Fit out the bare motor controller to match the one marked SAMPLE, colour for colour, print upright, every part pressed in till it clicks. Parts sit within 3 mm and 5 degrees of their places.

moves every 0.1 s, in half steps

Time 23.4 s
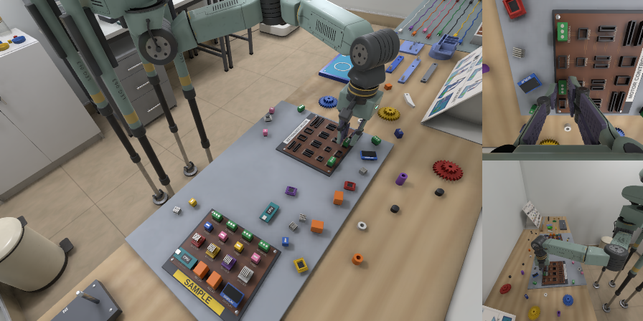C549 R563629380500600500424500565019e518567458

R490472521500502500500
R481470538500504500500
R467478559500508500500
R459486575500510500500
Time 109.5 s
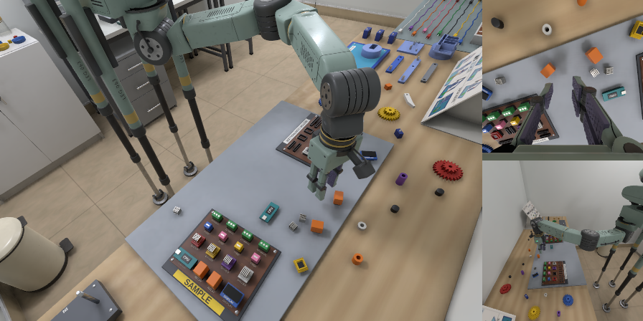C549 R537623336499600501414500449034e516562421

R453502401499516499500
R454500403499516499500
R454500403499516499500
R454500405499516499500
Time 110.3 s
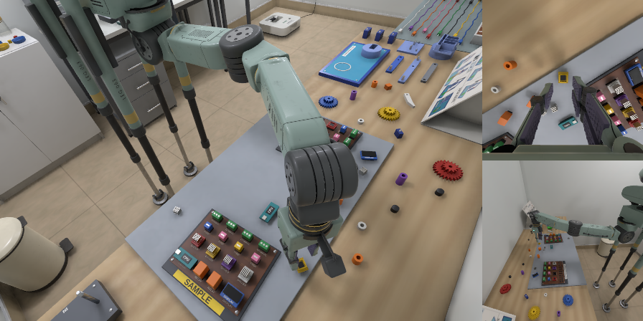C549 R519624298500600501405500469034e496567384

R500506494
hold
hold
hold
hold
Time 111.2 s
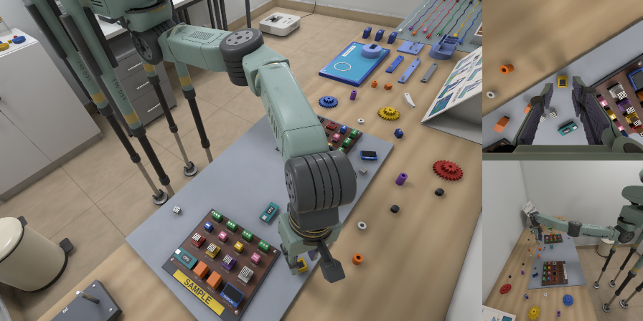C549 R519627297500600500405500469034e496568385

R500528500
R500528500
R500522500
R500516500
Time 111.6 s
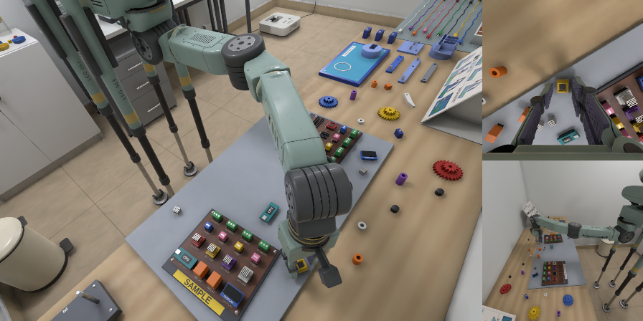C549 R519633297500600500405500469034e497571385

R500510500
R500506500
hold
hold
R500500500500500500477
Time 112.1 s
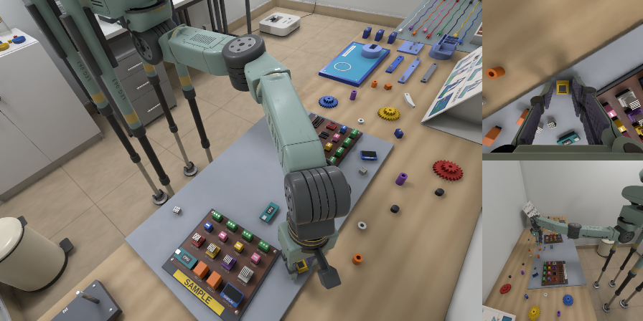C549 R519634297500600500405500469034e497572385

hold
hold
hold
hold
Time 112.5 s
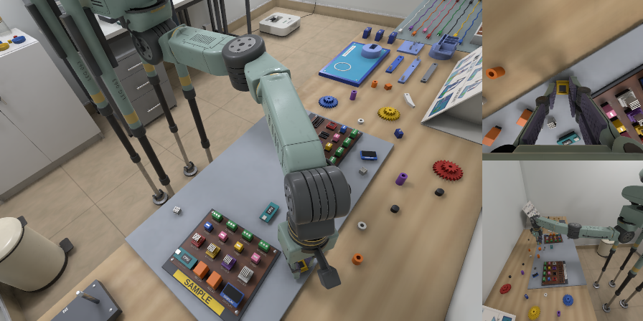C549 R519634297500600500405500469022e497572385

hold
hold
hold
hold
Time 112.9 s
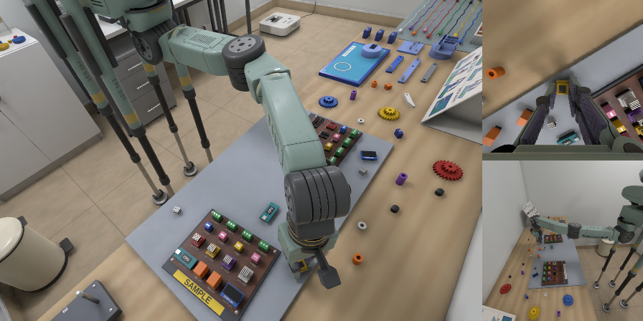C549 R519634297500600500405500469021e497572385

hold
R501490501
R500478500
R500462500
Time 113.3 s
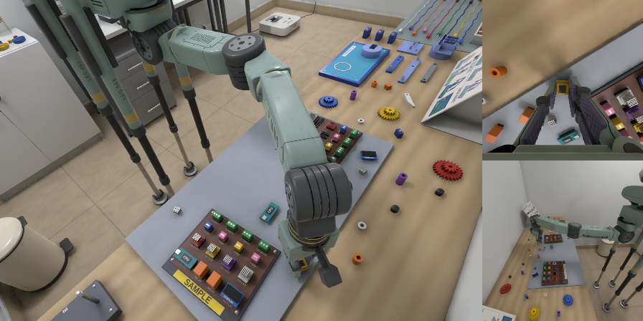C549 R519632297500600500405500469021e497571385

R501454501
R504456513503498500500
R508464526501494501500
R517478550500490500500
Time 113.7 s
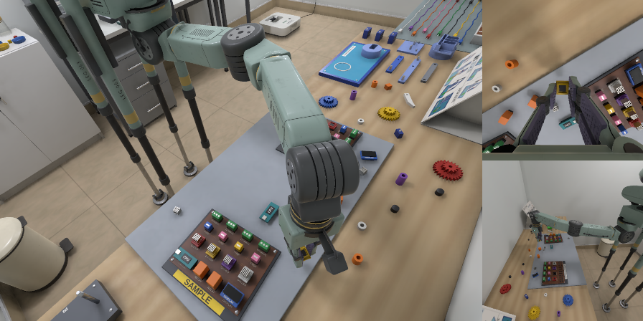C549 R520622300500600500405500467021e498566387

R525492576500488500500
R530498593500486500500
R533498598501482501500
R533500598501482504500
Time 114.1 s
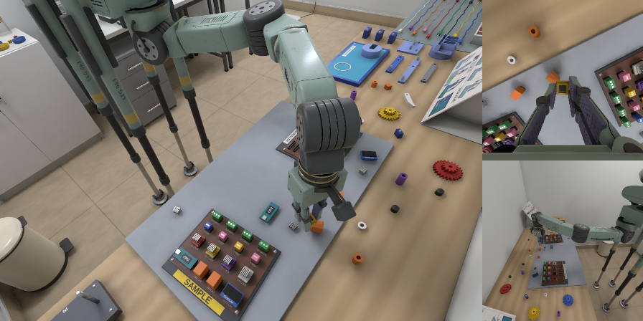C549 R526621319501600499410501457021e511562408

R533502598501484501500
R533500601501484501500e529496597
R532498597501482501500e522500592
R534500600501482501500
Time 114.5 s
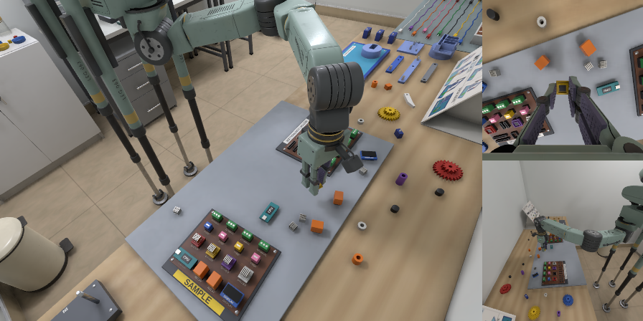C549 R533621341500600499416500446021e517561430

R533502598501484501500
R531500600501484501500
R533500601501482501500
R534500600501482501500
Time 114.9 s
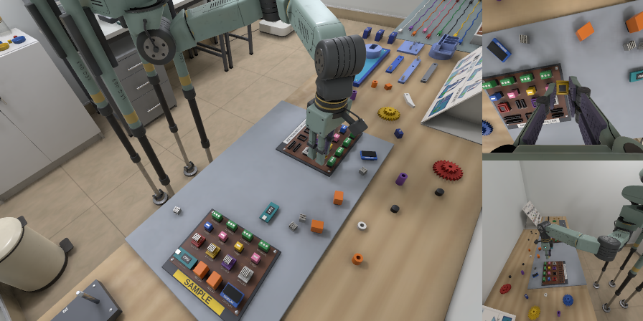C549 R540621363500600500424500435021e518560450

R533500598501484501500
R532500597500484500500
R529502588500484500500
R525510573503486500500
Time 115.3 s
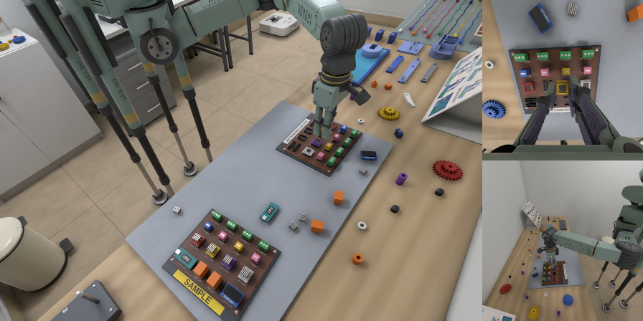C549 R546621382500600499431500427021e515559469

R514516547503492500500
R509518524
R504514507
R500508500
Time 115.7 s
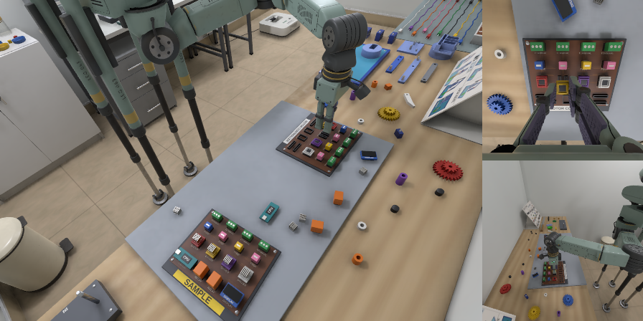C549 R549624391500600500435500424021e514560473

hold
hold
hold
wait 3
R500510500499498501500
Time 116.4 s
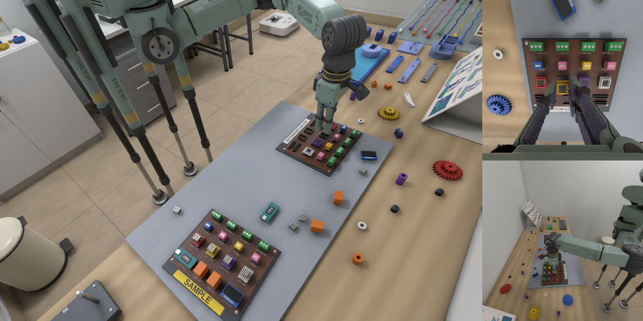C549 R549625391500600500435500424021e514561473

R500520500
R500520500
R500516500
R500516500
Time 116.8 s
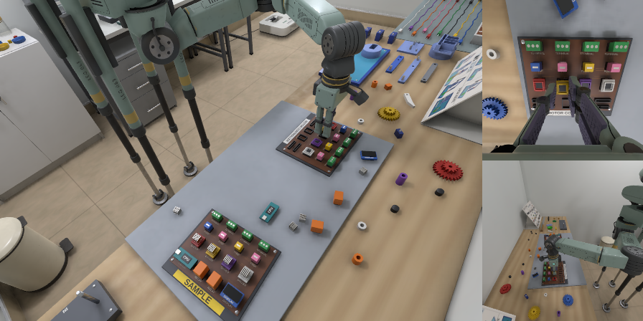C549 R549629390499600500436499423021e514563473

R500516500
R500514500
R500516500
R500522500
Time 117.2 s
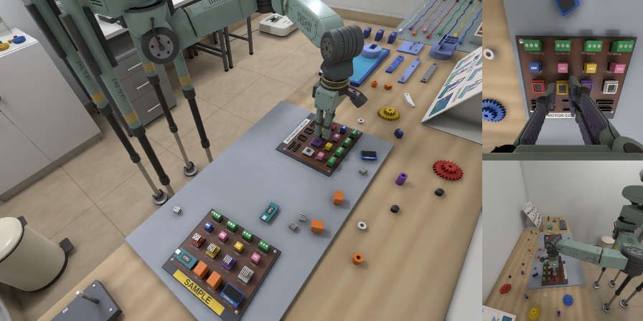C549 R549630391500600500436500423021e514564473

R500528500
hold
hold
R500508500
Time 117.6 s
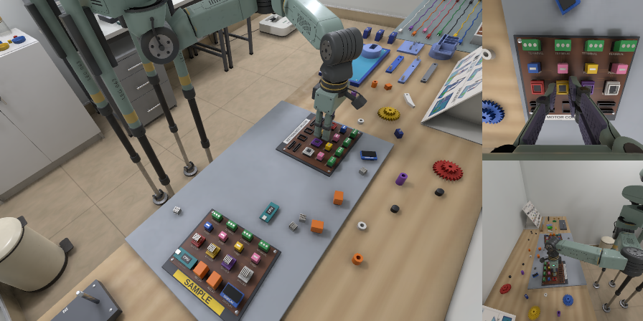C549 R549632391500600500436500423021e514564473

R500500500
R500498500
hold
hold
R500498500500500500510
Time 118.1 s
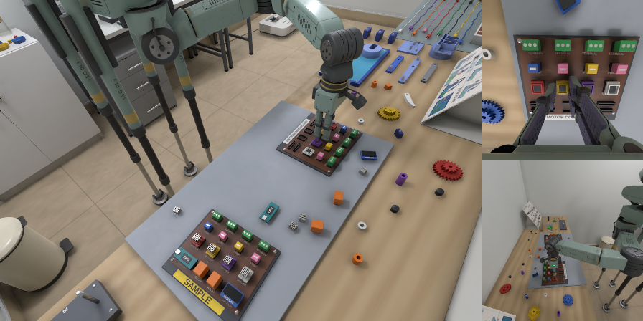C549 R549632391500600500436500423021e514564473

R500498500500500500506
hold
hold
R500494500
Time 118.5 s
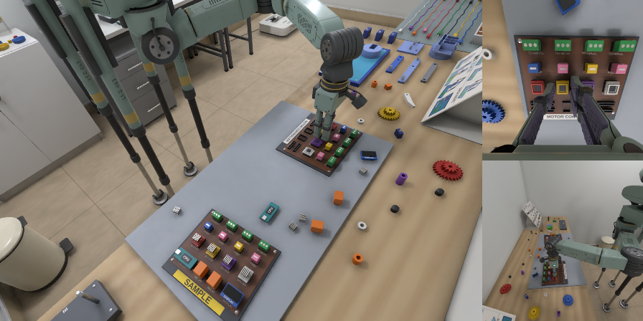C549 R549631391500600500436500423027e514564473

R500486500
R503476494
R509466483500504500500
R518468464500508500500
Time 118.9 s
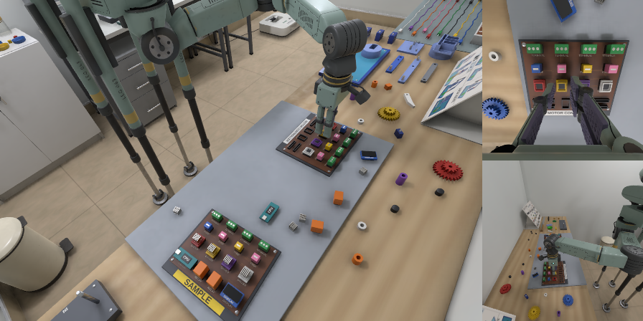C549 R550626389500600500435500424027e514561472

R530476441500514500500
R539486422500518500500
R543496415501518499500
R545502413501520499500
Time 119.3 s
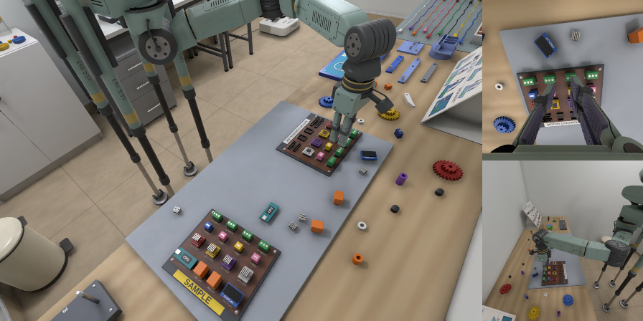C549 R558622374499600500426499432027e518562454

R545504411499520499500
R539508425499516499500
R527512447500512497500
R516516468500508497500
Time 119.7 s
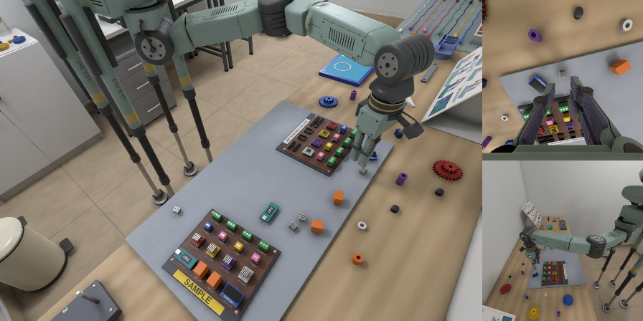C549 R566623358499600500419499441027e519565433

R509516486
R503512497
hold
hold
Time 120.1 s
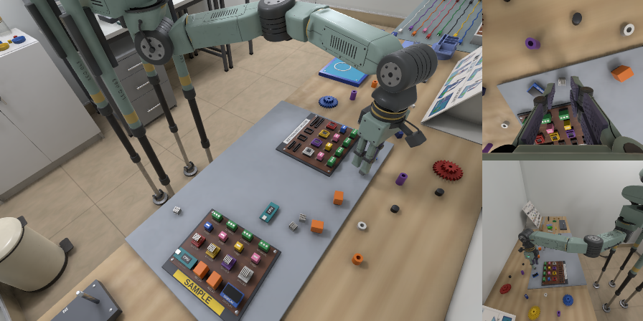C549 R567626356500600500418500443027e518567431

hold
hold
hold
R500514500
R503528500
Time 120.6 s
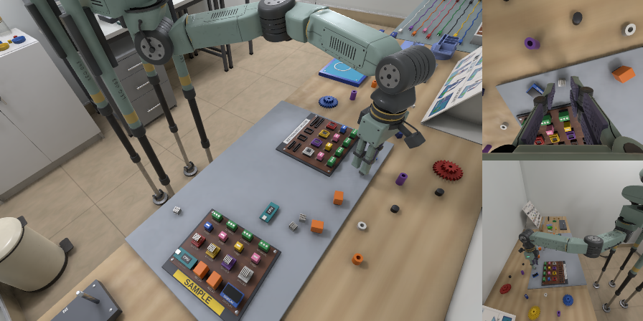C549 R567628356500600500418500443027e519567431

R503536500500502500500
R500530500
R499520501
R501510501
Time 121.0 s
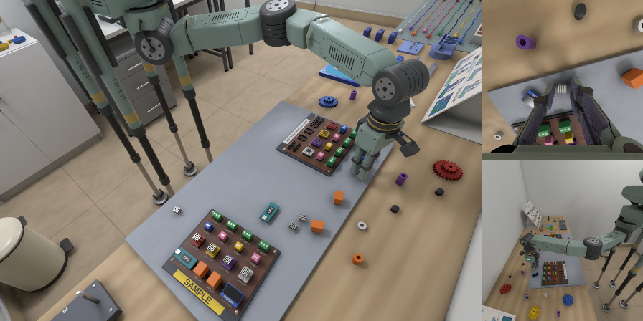C549 R567634356500600500417500444027e519570432

hold
hold
R500500500500500500479
hold
hold
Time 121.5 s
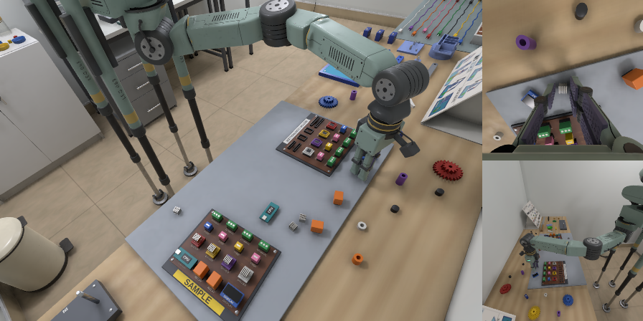C549 R568634356500600500417500444026e519570431

hold
hold
hold
hold
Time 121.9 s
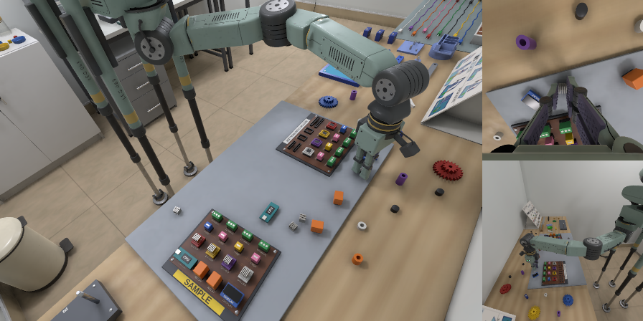C549 R568634356500600500417500444013e519570431

hold
hold
hold
R500488500
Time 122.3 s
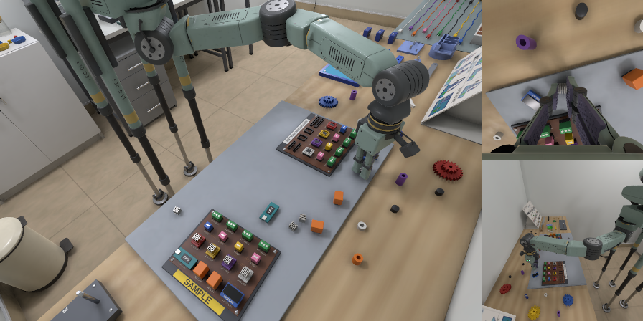C549 R568634356500600500417500444013e519570431

R497472503500498500500
R484458515500494500500
R470452532500490500500
R451456553500486500500
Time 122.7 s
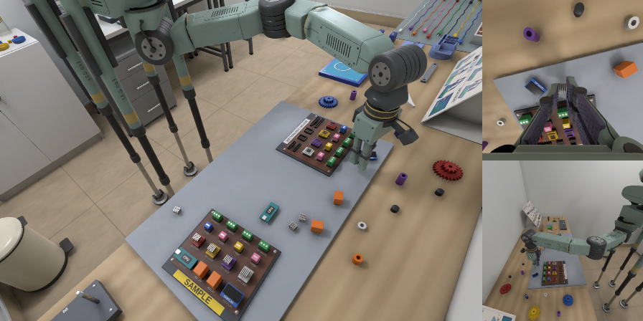C549 R564626359501600500420501441013e519565437

R433466572500480503500
R426482579500476503500
R424496580500476503500
R439508564500482503500e485498580
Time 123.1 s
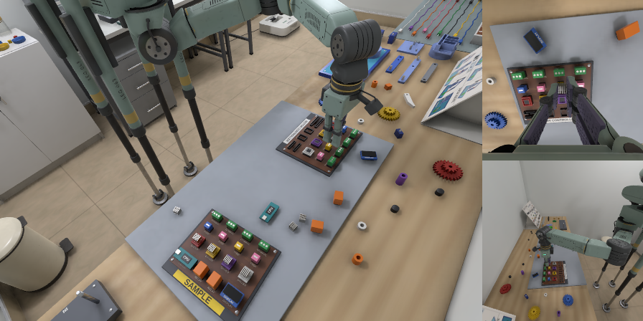C549 R549621375501600499430500428013e517559460

R455516548501486504500
R474518528503492503500
R490516510501496501500
R497510500
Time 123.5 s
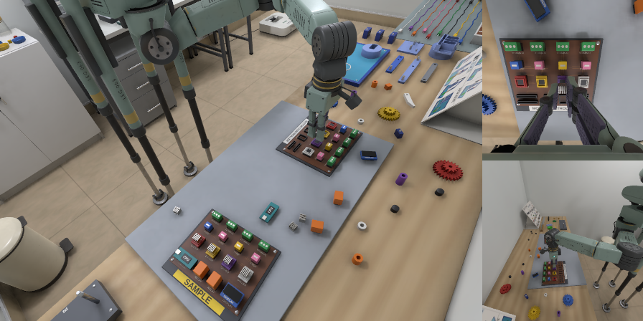C549 R542625382500600500435500424013e515560468

hold
hold
R500500500
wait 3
R501506499500500508500
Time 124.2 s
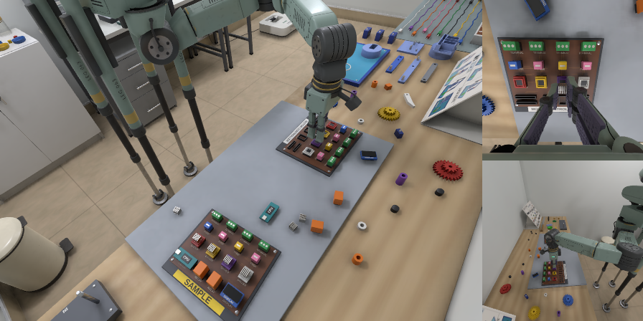C549 R542625382499600500436499424013e515560468

R503510500498500516500
R503510500498500518500
R501510499498500516500
R501510499500500508500
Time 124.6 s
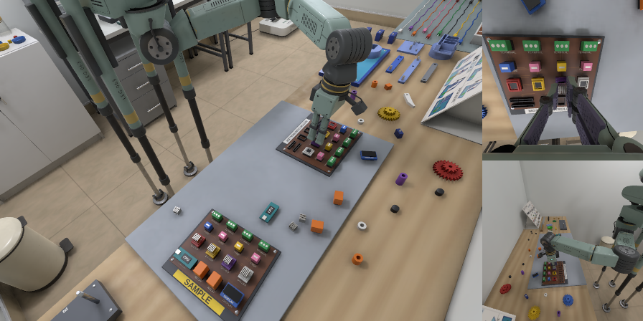C549 R543627382487599499436491424013e517565466

R501510501
R501506501
R504500502
R506500500
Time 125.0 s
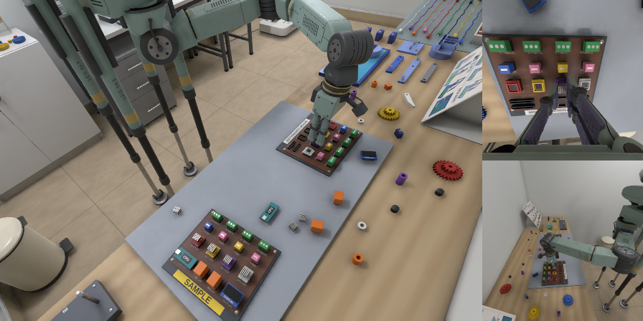C549 R543629382486599499436490424013e517565466

R506502500
R504504499500500492500
R501504499500500486500
R499506499500500480500
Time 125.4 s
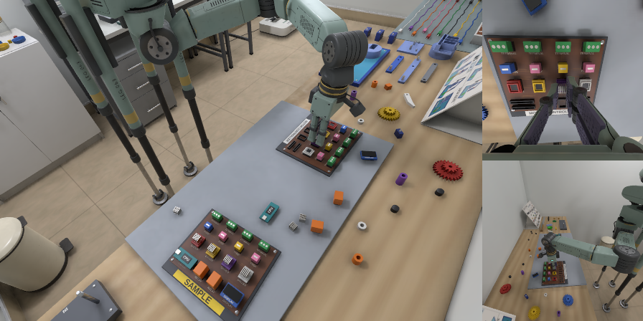C549 R543629382493600500436495424013e516564466

R497510500500500480500
R499518499
R500524500
hold
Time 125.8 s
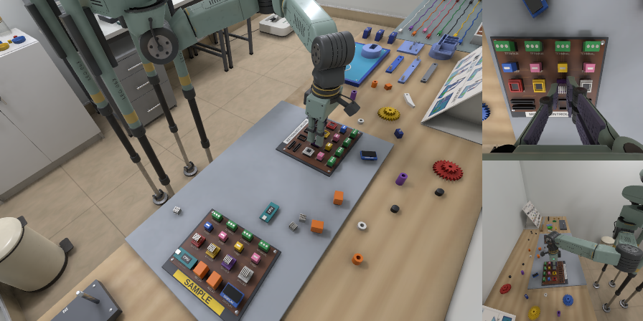C549 R542629382500600500435500424013e516562468

hold
R501512499
R501502499
R500500500
hold
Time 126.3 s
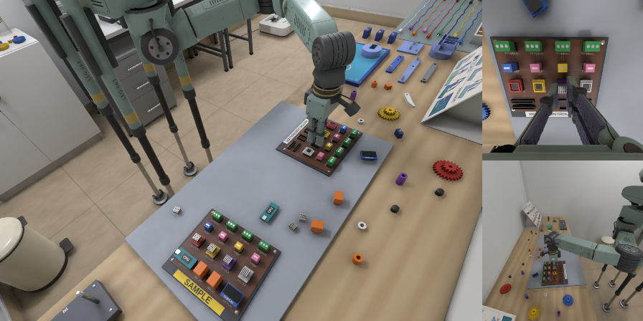C549 R542629382499600500435500424013e516562468

hold
R501500499500500500510
R501500499500500500506
R500500500
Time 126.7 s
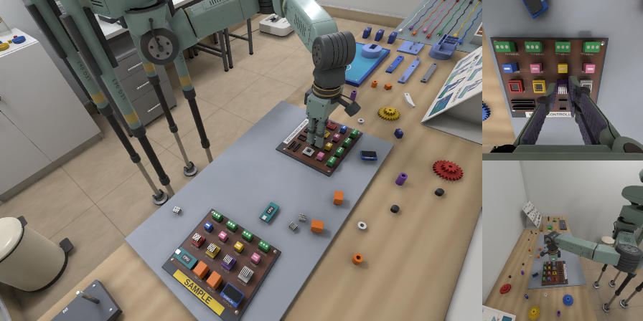C549 R543629382500600500435500424019e516562468

hold
R500494500
R500484500
R497476494500504500505
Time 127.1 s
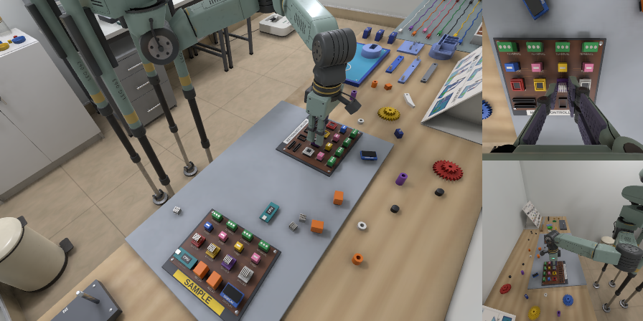C549 R542627382500600500435500424019e516561468

R495472486500510500500
R489476474500520500500
R485488464500528500500
R483496456500534500500
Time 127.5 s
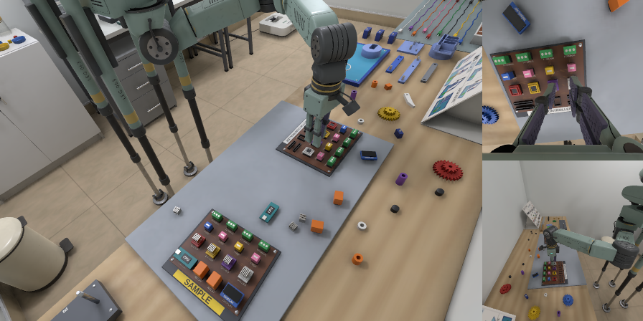C549 R540623375500600500423499436024e516560464

R481500451500538500500
R481500451500538500500
R480500453500538500500
R480500453500538500500
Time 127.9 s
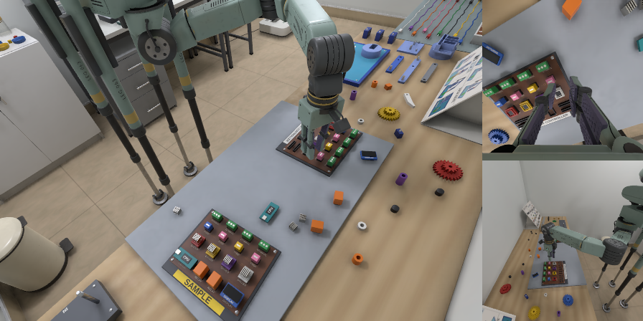C549 R536623365499600500408499462024e518561454

R483500453499536499500
R483500453499536499500
R480500453500536500500
R479500451500538500500
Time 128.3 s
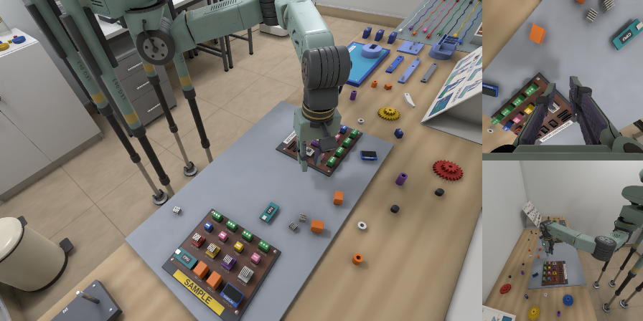C549 R532623354500600500401500489024e519562444

R481500451500538500500
R481500451500538500500
R481502454499536499500
R480502453499538499500
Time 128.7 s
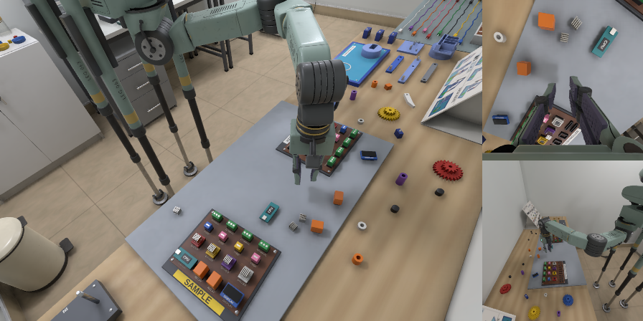C549 R527623343500600500402500518024e518563434

R481500451500538500500
R481500451500536500500
R481500451499538501500
R480500453499538501500
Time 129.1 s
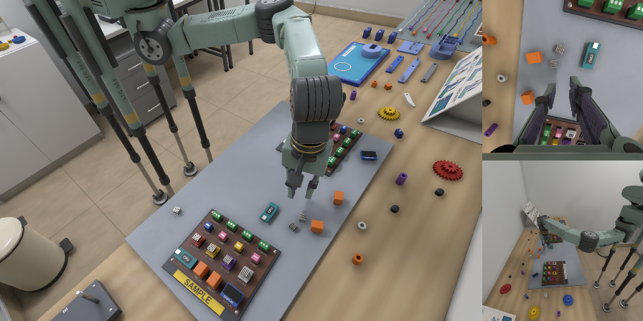C549 R524623334499600500409499542024e517564423

R480500453499536499500
R480500453499536499500
R483500453500536500500
R485502461500532500500
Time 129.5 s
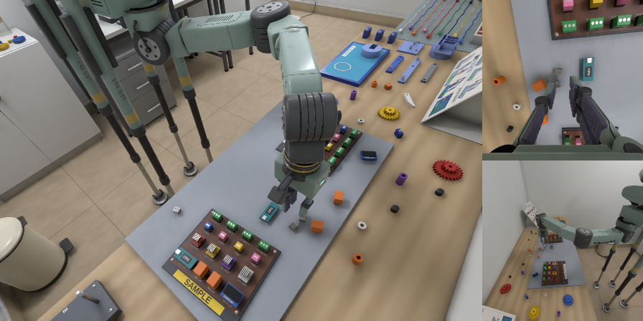C549 R519623322499600501427499568024e513566413

R487506469499526499500
R492508480499516499500
R496508490
R501506499
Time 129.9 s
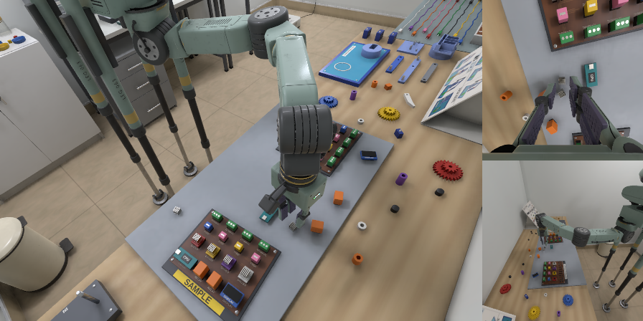C549 R518624319500600500434500575024e512567408

hold
hold
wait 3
R500510500
R501520499
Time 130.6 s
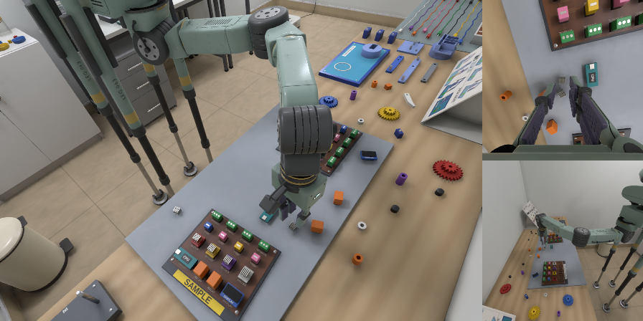C549 R518625319500600500434500575024e512567409

R501528499500498500500
R500530500
R500530500
R500526500
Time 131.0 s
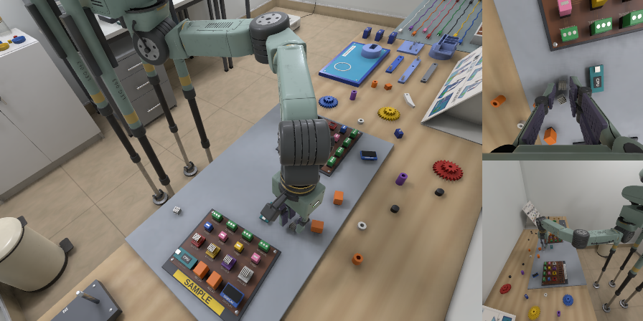C549 R518632319500600500433500574024e512570408

R500516500
R500508500
hold
hold
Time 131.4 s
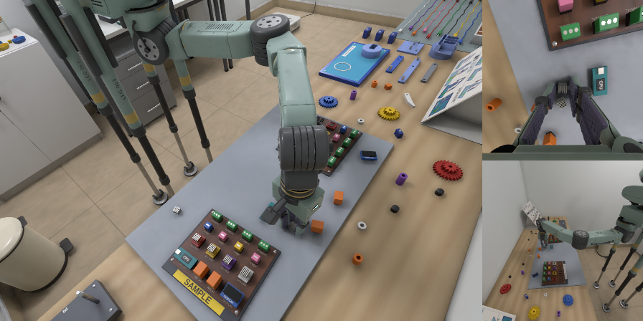C549 R518634319500600500433500574024e512571408

R500500500500500500482
hold
hold
hold
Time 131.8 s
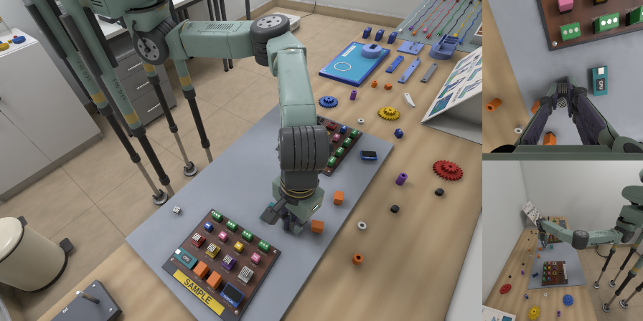C549 R518634319500600500433500574014e512571408

hold
hold
hold
hold
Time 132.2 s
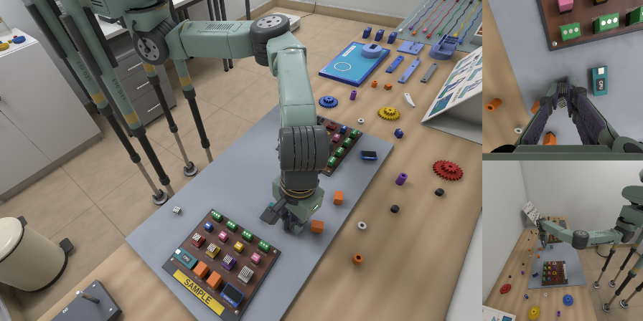C549 R518634319500600500433500574013e512571408

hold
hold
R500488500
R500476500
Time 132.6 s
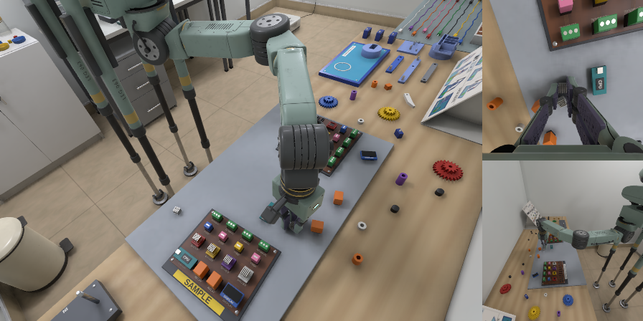C549 R518632319500600500433500574013e512571409

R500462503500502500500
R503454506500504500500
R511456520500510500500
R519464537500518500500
